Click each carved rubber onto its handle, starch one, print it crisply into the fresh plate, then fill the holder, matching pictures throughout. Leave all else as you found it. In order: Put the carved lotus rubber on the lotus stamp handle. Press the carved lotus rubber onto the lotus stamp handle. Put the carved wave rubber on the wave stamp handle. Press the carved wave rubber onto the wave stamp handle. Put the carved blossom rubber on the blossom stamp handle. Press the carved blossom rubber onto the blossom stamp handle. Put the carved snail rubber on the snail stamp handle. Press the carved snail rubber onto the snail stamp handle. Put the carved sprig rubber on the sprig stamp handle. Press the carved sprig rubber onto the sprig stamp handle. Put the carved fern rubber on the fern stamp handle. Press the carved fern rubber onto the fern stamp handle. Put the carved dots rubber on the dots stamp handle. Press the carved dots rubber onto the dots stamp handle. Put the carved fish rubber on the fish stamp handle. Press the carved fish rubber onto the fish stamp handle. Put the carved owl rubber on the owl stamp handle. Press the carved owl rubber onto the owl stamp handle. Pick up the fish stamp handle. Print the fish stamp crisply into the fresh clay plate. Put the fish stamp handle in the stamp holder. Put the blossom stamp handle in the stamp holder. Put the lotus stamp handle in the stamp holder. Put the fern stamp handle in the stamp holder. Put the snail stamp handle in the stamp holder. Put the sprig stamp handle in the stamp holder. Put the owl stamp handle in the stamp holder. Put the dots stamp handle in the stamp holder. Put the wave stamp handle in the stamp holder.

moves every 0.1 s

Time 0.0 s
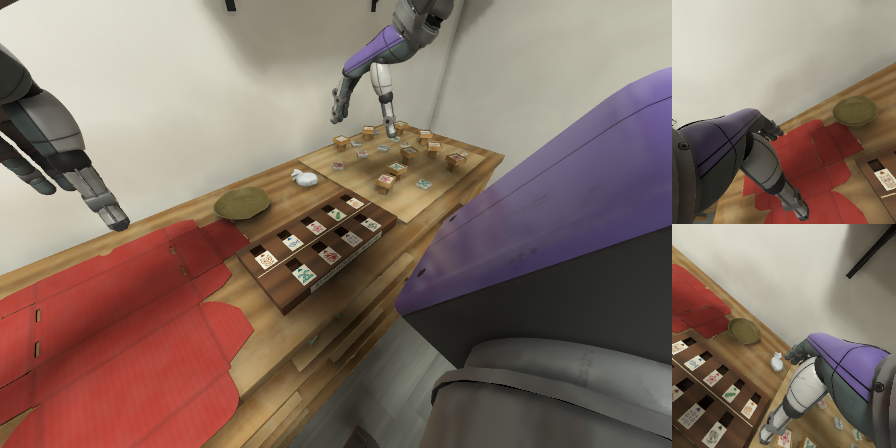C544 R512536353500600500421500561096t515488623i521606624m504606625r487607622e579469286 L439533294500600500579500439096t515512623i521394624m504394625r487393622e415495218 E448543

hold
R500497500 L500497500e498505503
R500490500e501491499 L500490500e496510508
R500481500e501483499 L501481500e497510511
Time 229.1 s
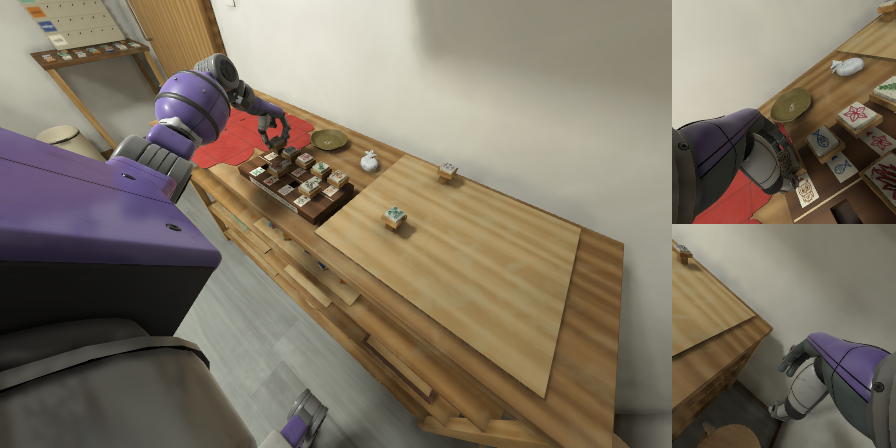C551 R643569252500600500551500586046t515516624i523577625m506577625r490540566e601561177 L454591408500600500432500427037t515481624i523429625m506429626r490457556e426556321 E541550

L500505500
L500505500
L500504500
hold
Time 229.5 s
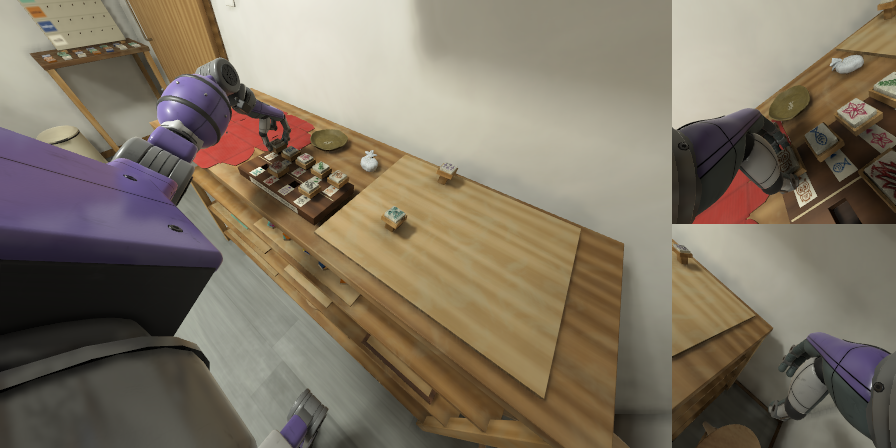C551 R643569252500600500551500586046t515516624i523577625m506577625r490540566e601561177 L454593408500600500432500427037t515481624i523429625m506429626r490457556e426556320 E541550

L500501500
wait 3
L500499500t500489498i500505499m500505499
Lt500501500i500501500m500501500
Li500499500m500499500
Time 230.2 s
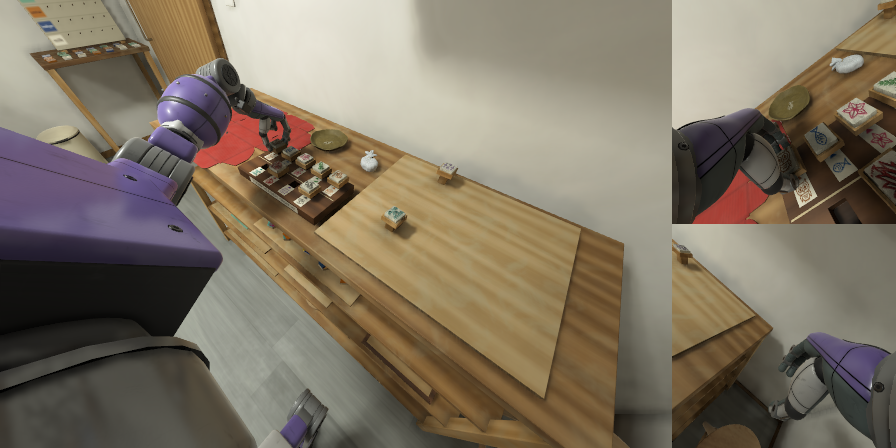C551 R643569252500600500551500586046t515516624i523577625m506577625r490540566e601561177 L454593408500600500432500427038t515482624i524429626m506429626r490457556e426557320 E541550

Lt500501500i500498500m500498500
Lt500501500i500497500m500497500
Lt500502500i500497500m500497500
Lt500503500i500497500m500497500
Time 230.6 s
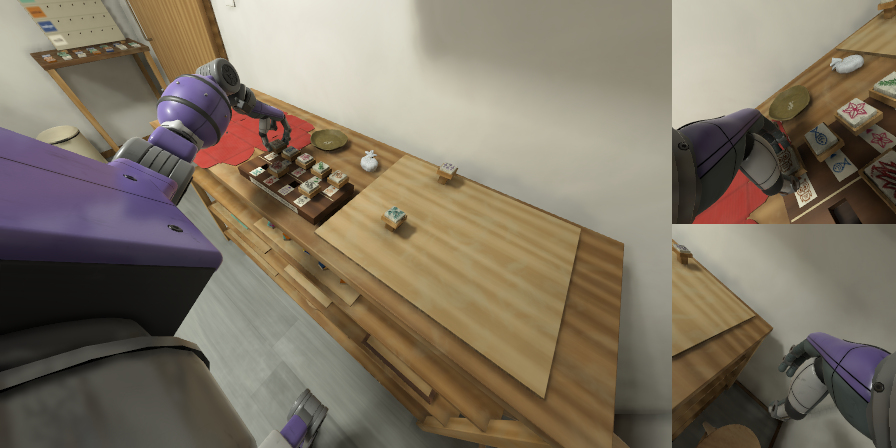C551 R643569252500600500551500586046t515516624i523577625m506577625r490540566e601561177 L454593408500600500432500427043t515484624i524426626m506426626r490457556e426556320 E541550

Lt500501500i500497500m500496500r500502504
L500498500i500497500m500497499r500501505
L501488499t500502500i500495500m500495499r500501506
L506479498r500501506
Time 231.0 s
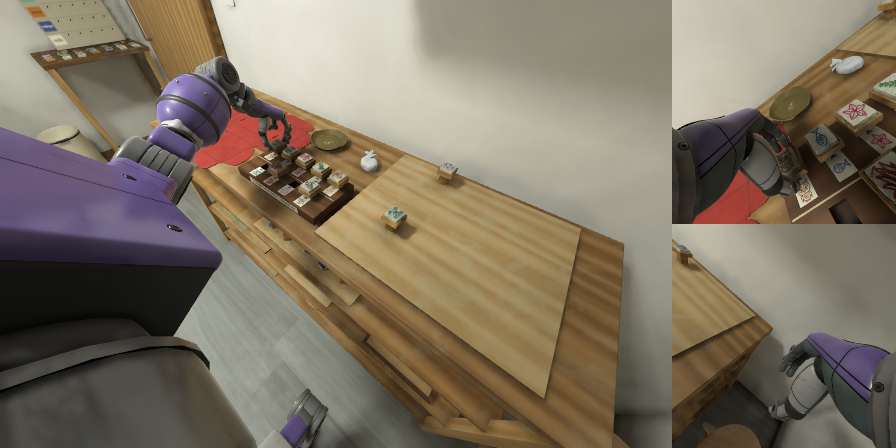C551 R643569252500600500551500586046t515516624i523577625m506577625r490540566e601561177 L454591408500600500432500427049t515486624i524421626m506421625r490459561e426556320 E541550

L521475495
L538479490r500501503
L551488487
L558495485r500500501
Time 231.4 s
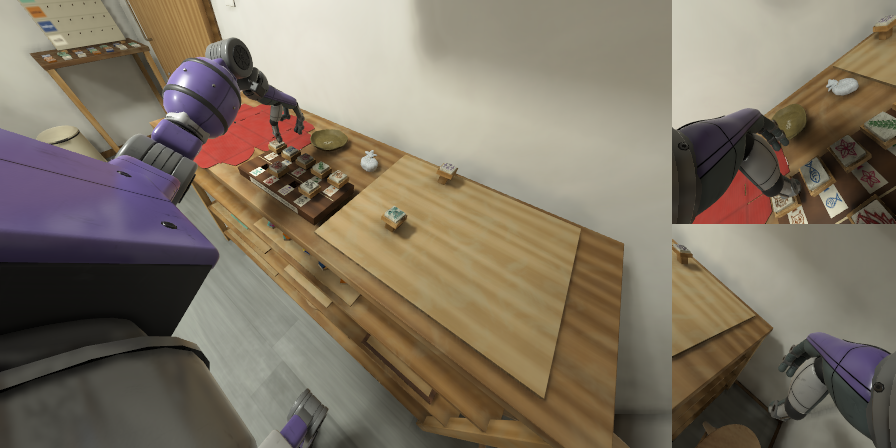C551 R643569252500600500551500586046t515516624i523577625m506577625r490540566e601561177 L468583404500600500432500427054t515487624i524419626m506419625r490460566e428556321 E541550

L559499485
L560500484
L558500485500499500500
L559500484
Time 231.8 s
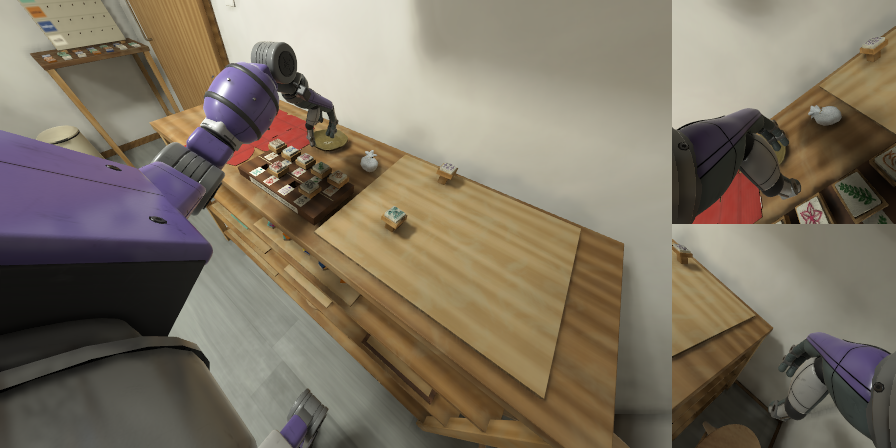C551 R643569252500600500551500586046t515516624i523577625m506577625r490540566e601561177 L492583398500600500432500426054t515487624i524419626m506419625r490460566e438561323 E541550

L559500485
L558500485
L560500484
L560499484
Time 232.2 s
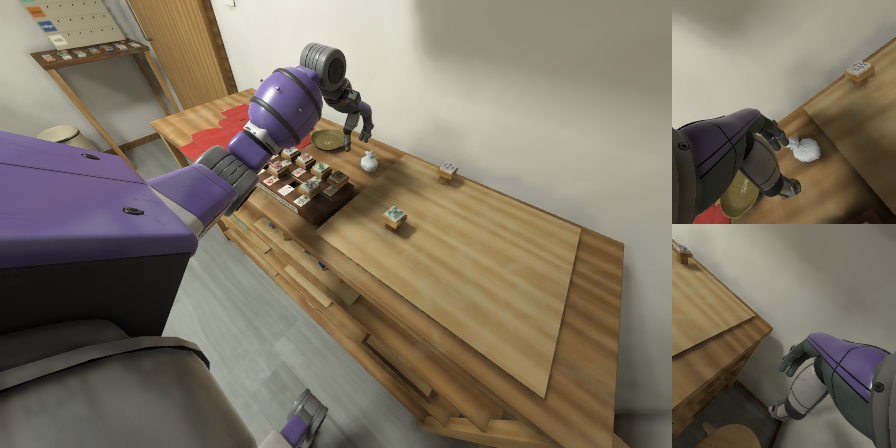C551 R643569252500600500551500586046t515516624i523577625m506577625r490540566e601561177 L517583392500600500432500426054t515487624i524419626m506419625r490460566e453563325 E541550

L559499485
L558500485
L559500485
L560500485
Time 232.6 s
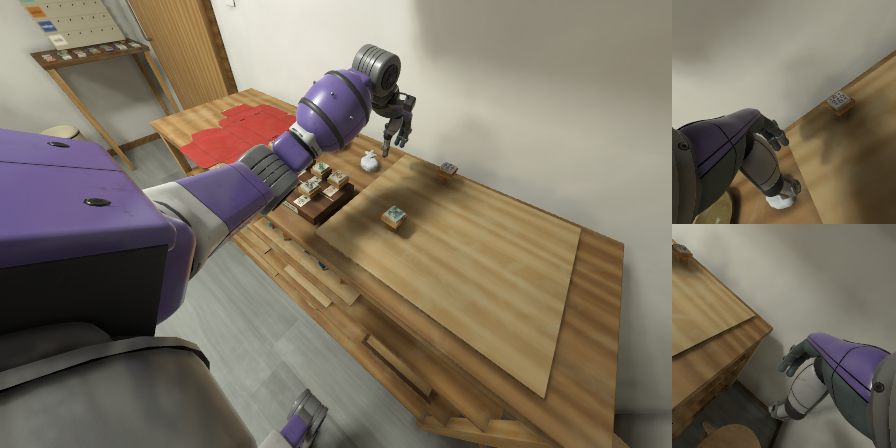C551 R643569252500600500551500586046t515516624i523577625m506577625r490540566e601561177 L541582385500600500432500426054t515487624i524419626m506419625r490460566e471562325 E541550

L560500485500499500500
L559500484
L554499485
L548500487
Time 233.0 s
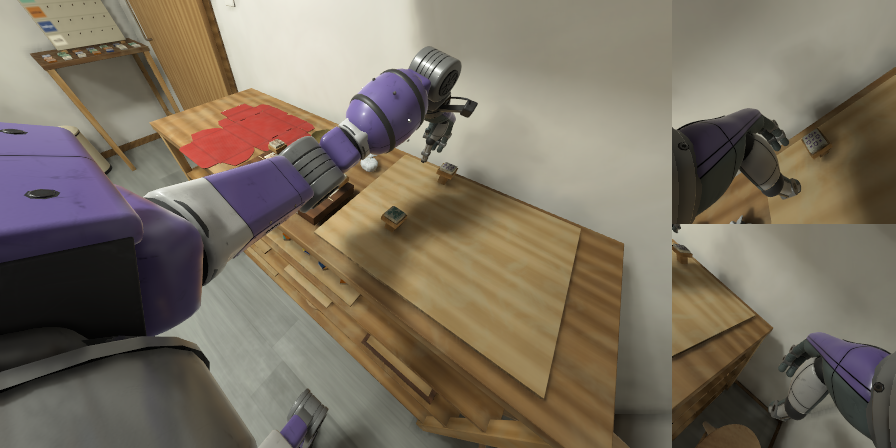C551 R643569252500600500551500586046t515516624i523577625m506577625r490540566e601561177 L565582379499600499433499426054t515487624i524419626m506419625r490460566e490556321 E541550

L536506491
L523510494
L511509497
hold
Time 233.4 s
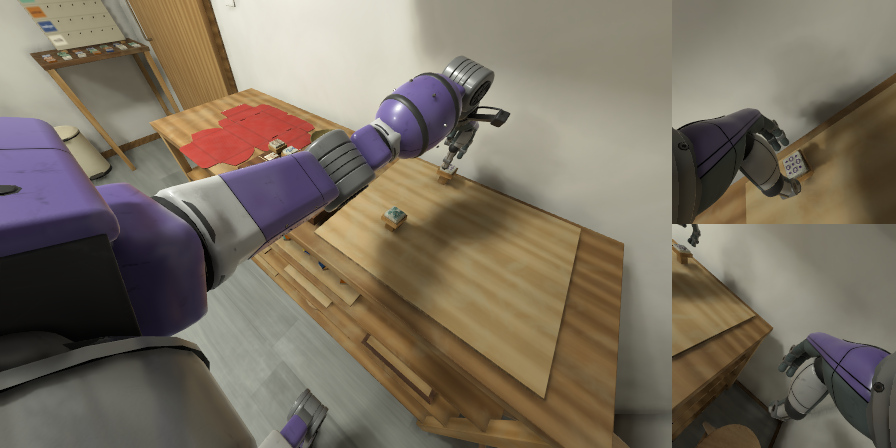C551 R643569252500600500551500586046t515516624i523577625m506577625r490540566e601561177 L576585376499600499433499426054t515487624i524419626m506419625r490460566e500552317 E541550

hold
hold
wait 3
L500506500
L500511499500501500500
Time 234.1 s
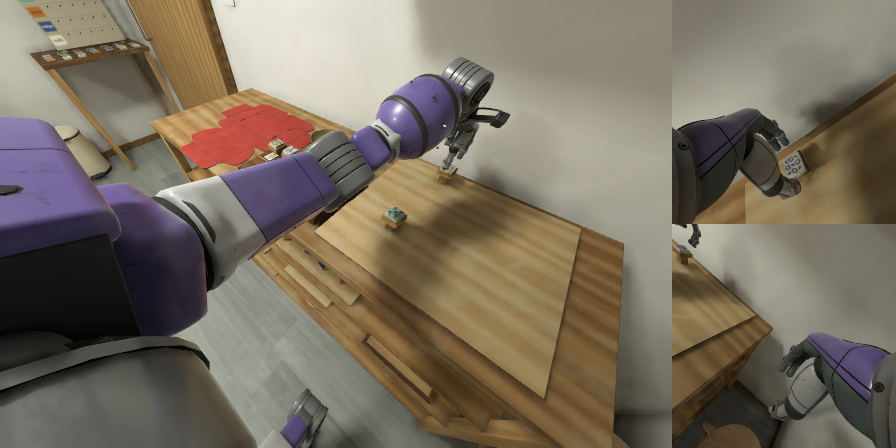C551 R643569252500600500551500586046t515516624i523577625m506577625r490540566e601561177 L576586376500600500433500426054t515487624i524419626m506419625r490460566e499552317 E541550

L500515499
L500515500
L500513500
L500509500
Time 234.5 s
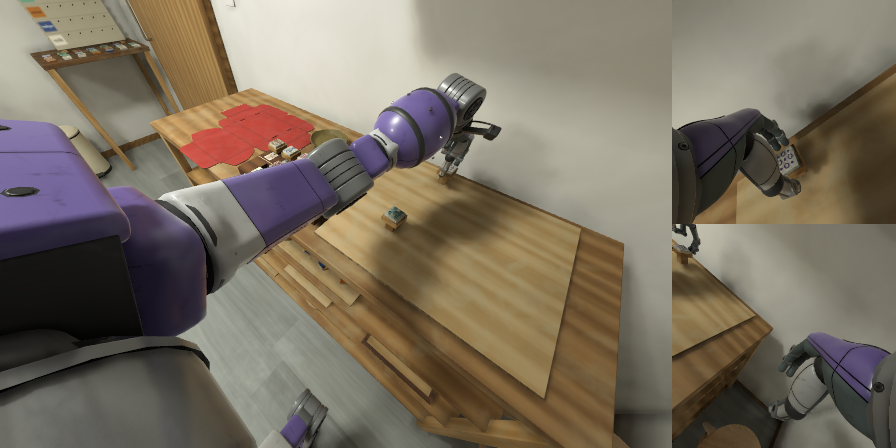C551 R643569252500600500551500586046t515516624i523577625m506577625r490540566e601561177 L576592376500600500432499426054t515487624i524419626m506419625r490460566e499555316 E541550

hold
L500502500
hold
hold
L500500500500501500500t500495500i500505500m500505500
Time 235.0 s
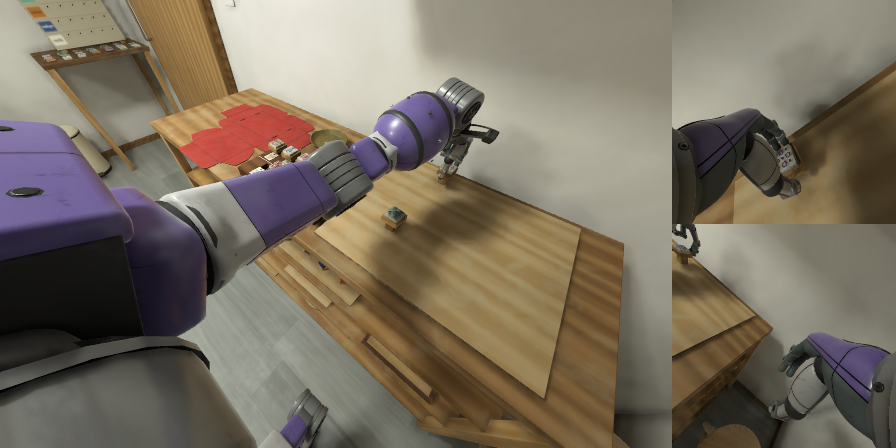C551 R643569252500600500551500586046t515516624i523577625m506577625r490540566e601561177 L576593376500600500432500426053t515487624i524419626m506419625r490460566e499555316 E541550

hold
L500500500t500495500i500505500m500505500
Lt500496500i500506500m500505500
Lt500496500i500506500m500505500
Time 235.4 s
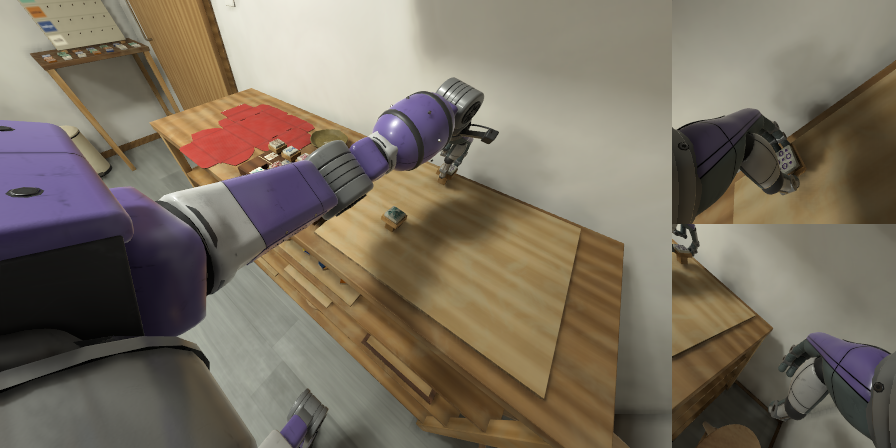C551 R643569252500600500551500586046t515516624i523577625m506577625r490540566e601561177 L576593376500600500432500427041t515482625i524426626m506426625r490460566e499555316 E541550

Lt500496500i500506500m500505500
Lt500501500i500500499m500502500
Lt500492499i499504499m500502499r500500499
Lt501484497i499508498m500505498r500500497
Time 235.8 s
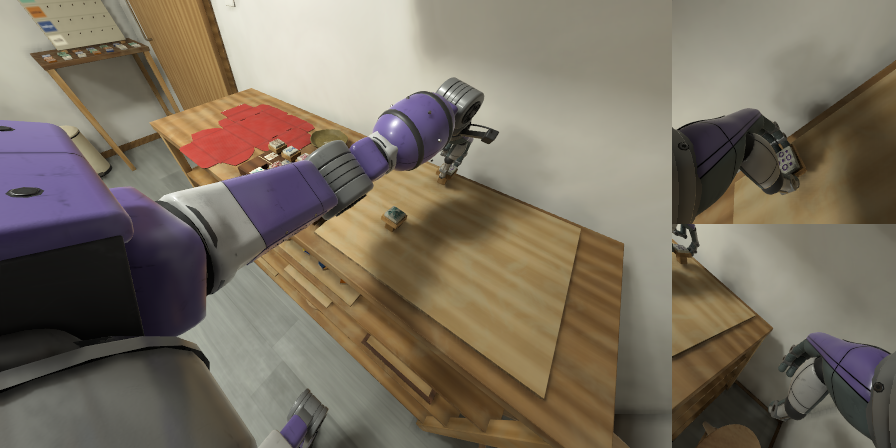C551 R643569252500600500551500586046t515516624i523577625m506577625r490540566e601561177 L576593376500600500432500427040t515482625i524427625m506428625r490460566e499555316 E541550

Lt502478495i499511498m500508497
L500498500r500500497
L500488500t502479495i499512497m500510497r500500497
L498475500
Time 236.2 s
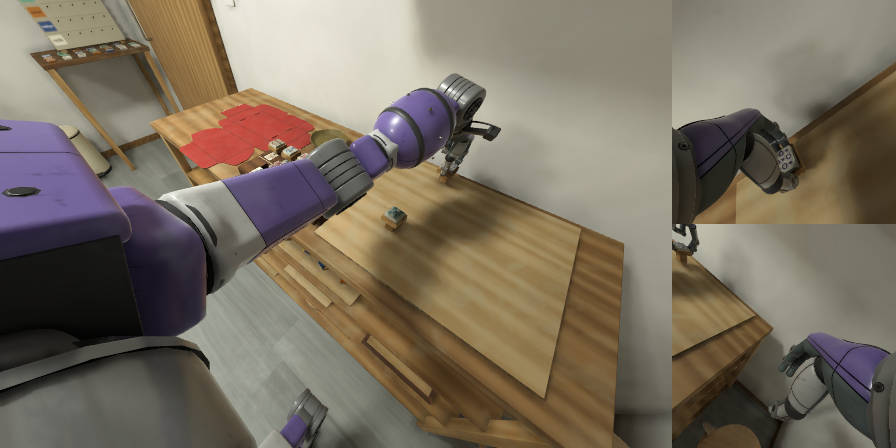C551 R643569252500600500551500586046t515516624i523577625m506577625r490540566e601561177 L576591376500600500432499427037t515480624i524428625m506428625r490460562e499555316 E541550

L490462499r500500497
L479458499500499500500
L462468498i499512498r500499497
L447484497499499500500
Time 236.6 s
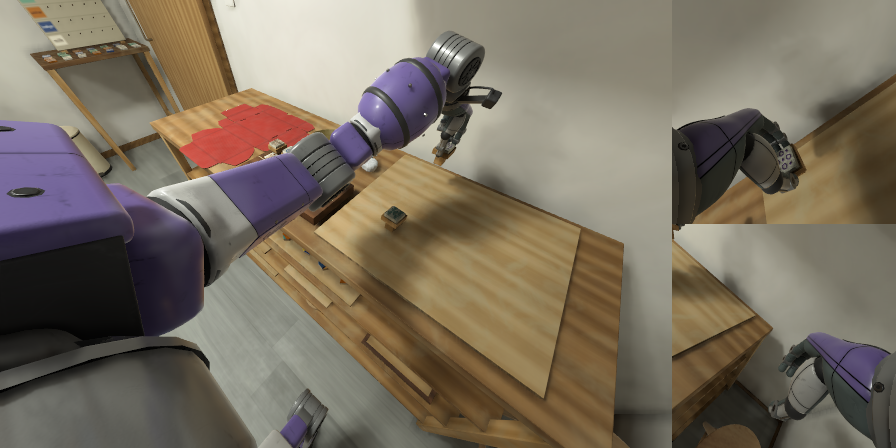C551 R643569252500600500551500586046t515516624i523577625m506577625r490540566e601561177 L565576375500600500433500426037t515480624i524428625m507428625r490459558e492555321 E541550

L439497496499499501500e447524511
L437499496499498501500r500499498
L436501495498498501500
L436500495
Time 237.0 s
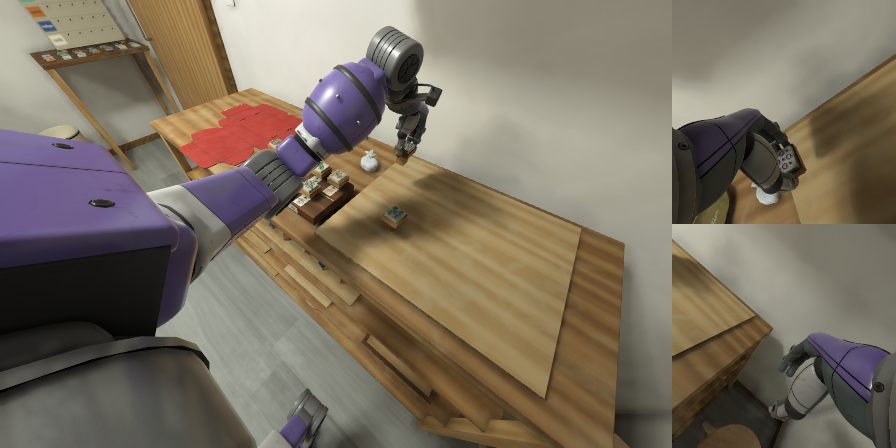C551 R643569252500600500551500586046t515516624i523577625m506577625r490540566e601561177 L540575373500600499434499425037t515480624i525428626m507428625r490458556e470564324 E541550

L437501496498499501500
L437501496
L437501496499498502500
L437501496
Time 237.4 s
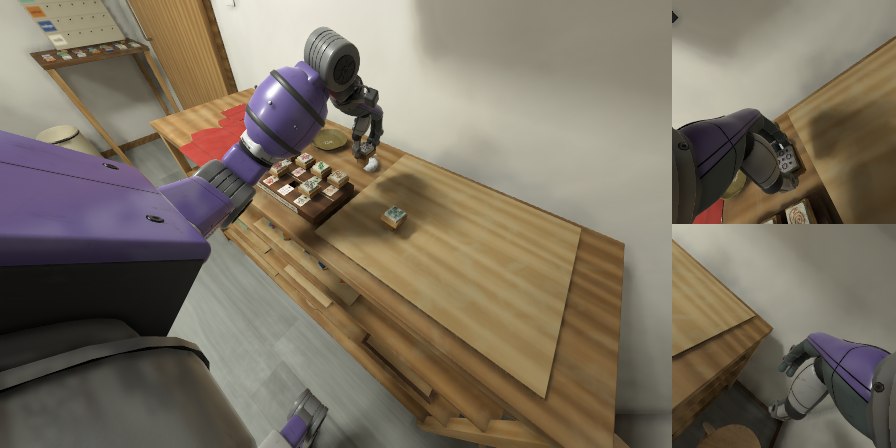C551 R643569252500600500551500586046t515516624i523577625m506577625r490540566e601561177 L514575371499600499436498423037t515480624i525428626m507428625r490458556e449567322 E541550

L437501496498499501500
L437501496498499501500
L437500496499498501500
L439501496499498501500
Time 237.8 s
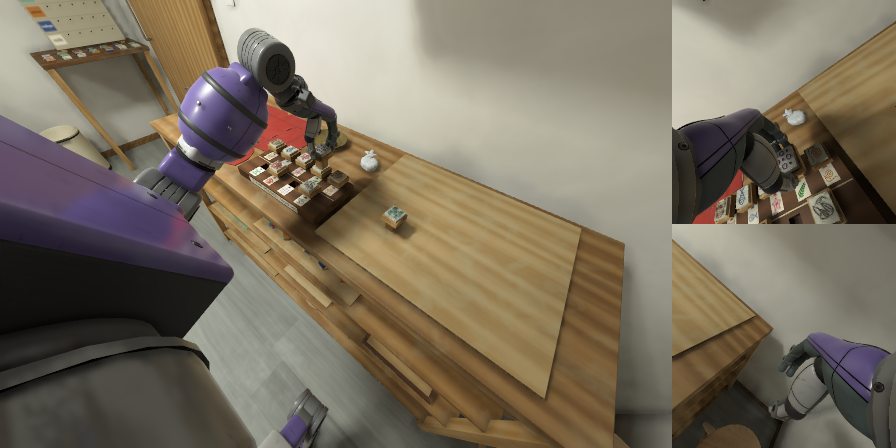C551 R643569252500600500551500586046t515516624i523577625m506577625r490540566e601561177 L488575370498600498438497422037t515480624i525428626m507428625r490458556e427567315 E541550

L446508497
L454517497499499501500e476511474
L471524498
L486526499t503479495i498512497r500499500
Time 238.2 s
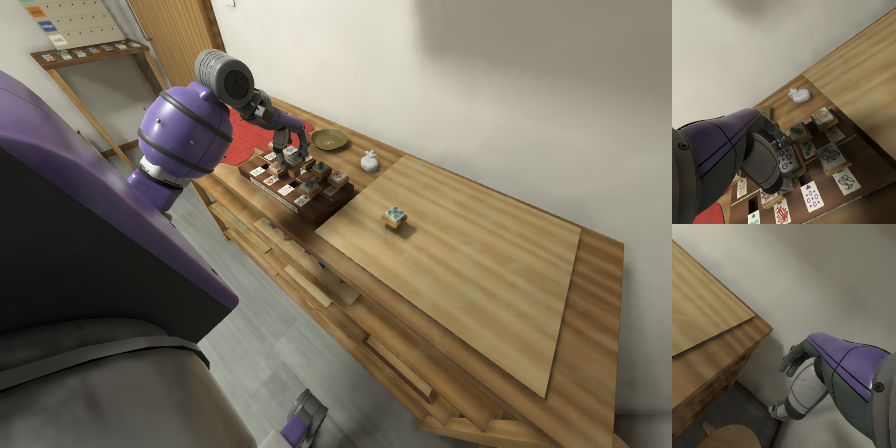C551 R643569252500600500551500586046t515516624i523577625m506577625r490540566e601561177 L472582368498600497438496421037t515480624i525428626m507428625r490458556e416570305 E541550

L496518500
L499507500
L500501500
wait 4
L499500500
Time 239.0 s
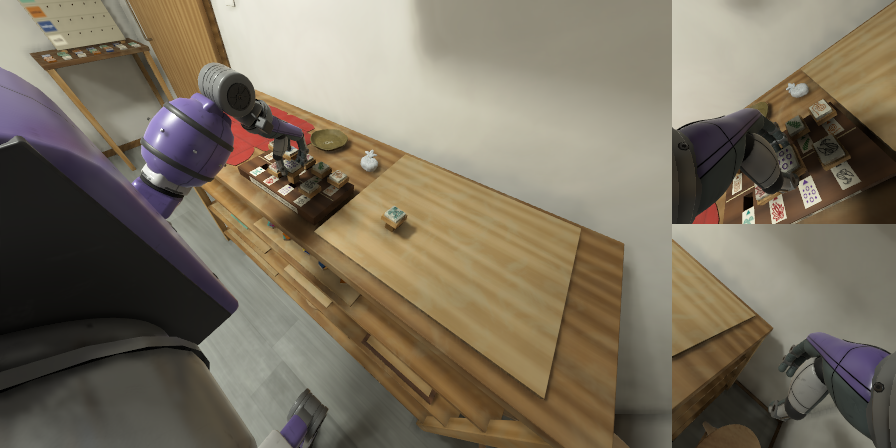C551 R643569252500600500551500586046t515516624i523577625m506577625r490540566e601561177 L472586368497600496439495421037t516480624i524428626m507428625r490457556e415572303 E541550

L498500500499500499500
L498501499499500498500
L499503499
L500504499
